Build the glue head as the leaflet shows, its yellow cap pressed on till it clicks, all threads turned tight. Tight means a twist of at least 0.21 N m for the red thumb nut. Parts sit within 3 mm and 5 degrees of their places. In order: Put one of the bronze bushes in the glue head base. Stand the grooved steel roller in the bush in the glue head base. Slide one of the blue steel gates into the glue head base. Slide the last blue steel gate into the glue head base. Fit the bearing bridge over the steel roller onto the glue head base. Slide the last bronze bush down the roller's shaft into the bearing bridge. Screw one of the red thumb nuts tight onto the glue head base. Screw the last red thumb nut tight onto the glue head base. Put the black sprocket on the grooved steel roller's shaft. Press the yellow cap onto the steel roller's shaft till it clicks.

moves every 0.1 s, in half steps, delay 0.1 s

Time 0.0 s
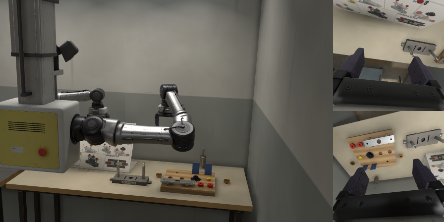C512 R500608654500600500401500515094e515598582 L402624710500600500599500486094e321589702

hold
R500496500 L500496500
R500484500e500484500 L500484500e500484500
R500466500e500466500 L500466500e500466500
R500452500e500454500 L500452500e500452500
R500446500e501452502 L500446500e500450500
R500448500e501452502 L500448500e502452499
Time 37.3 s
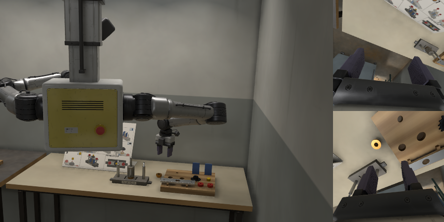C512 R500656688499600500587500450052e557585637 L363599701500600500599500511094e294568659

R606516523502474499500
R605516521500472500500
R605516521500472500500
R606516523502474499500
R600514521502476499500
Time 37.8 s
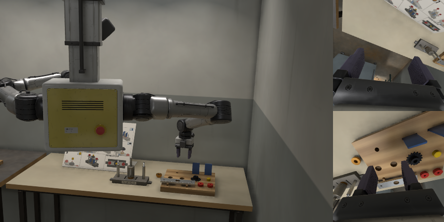C512 R528661694500600500596500472052e561581628 L363599701500600500599500511094e294568659

R580510516500480500500
R556508512500486500500
R528504506
R508502503
hold
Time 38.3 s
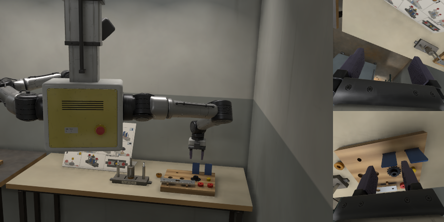C512 R543663697500600500599500484052e561580626 L363599702500600500599500511094e294568660

R498500501500498500500
R500500500
hold
R500502500
R500512500
R499524498
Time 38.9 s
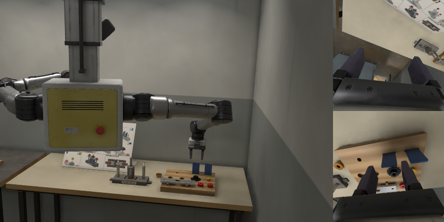C512 R543663697500600500599500485052e561580626 L363599701500600500599500511094e294568660

R499530498
R501532497e496504511
R502528499e496502513
R500522500
hold
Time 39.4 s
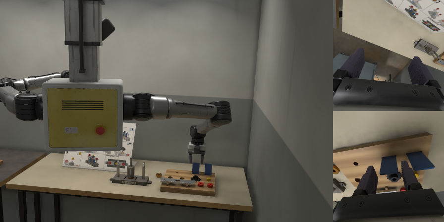C512 R543670696500600500599500485052e560582628 L363599701500600500599500511094e294568660

R499504498
hold
R500500500500502500460
R500500500500502500460
R500500500500500500460
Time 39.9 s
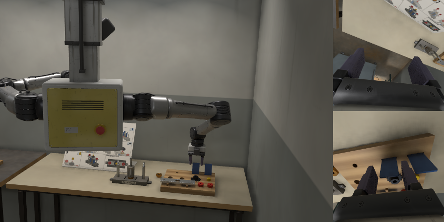C512 R543671696500600500599500484052e560582629 L363599702500600500599500511094e294568660

hold
R500500500500500500460
R500500500500500500460
hold
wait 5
R500480500
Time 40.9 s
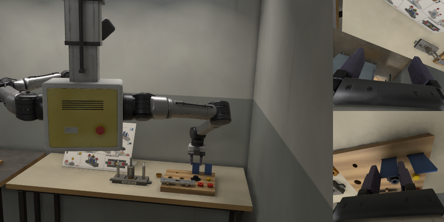C512 R543671696500600500599500485039e560582629 L363599701500600500599500511094e294568660

R498456501
R488428499500494500500
R473416496500488500500
R449428492500476500500
R427452488500468500500
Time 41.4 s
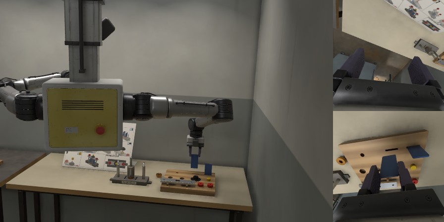C512 R539657696500600500600500490039e562578625 L363599701500600500599500511094e294568660

R414468485500462500500
R414474485500462500500
R414474485498462501500
R414474485498462501500
R414472485500460500500
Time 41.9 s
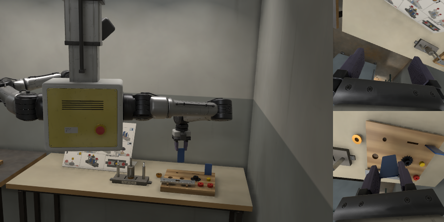C512 R518648692500600500597500524039e561578627 L363599701500600500599500511094e294568660

R417474486500462500500
R415474487500462500500
R414474485498462501500e484506544
R414472485498462501500e479502551
R417472486500462500500
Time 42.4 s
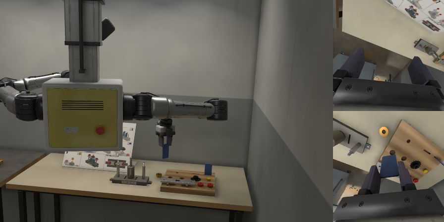C512 R498642689500600500585500552039e558580636 L363599701500600500599500511094e294568660

R414474485500460500500
R414474485500462500500
R414472485501462502500
R415472487499462503500
R416474484498462501500
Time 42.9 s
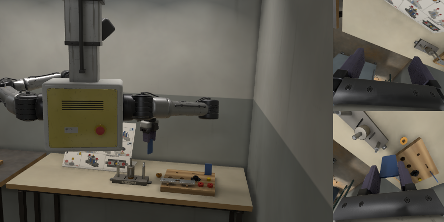C512 R474635685500600501560499580039e550582651 L363599702500600500599500511094e294568660

R414474485500462500500
R414474485500462500500
R417476486500462500500e432496568
R417494486500462500500e430500565
R424518487500466500500
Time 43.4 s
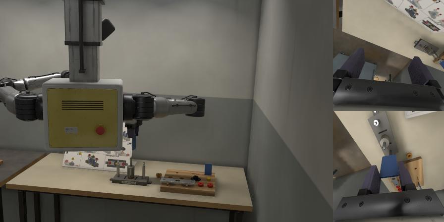C512 R452628681500600500529500596039e535583669 L363599701500600500599500511094e294568660

R448560490498476501500
R475590495498488501500
R493610499
R500610500
R500608500
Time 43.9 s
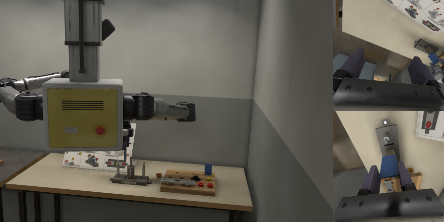C512 R443648680500600499515501599039e524593676 L363599701500600500599500511094e294568660

R502598499
R502574499
R500546500
R500520500
R501506502
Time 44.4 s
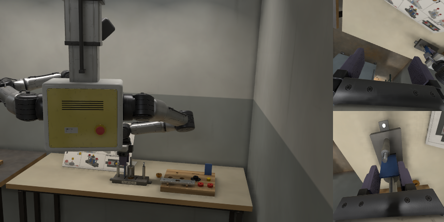C512 R443667680500600499515500599039e522604673 L363599701500600500599500511094e294568660

hold
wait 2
R500504500
R502508499
R501510497
R500508500
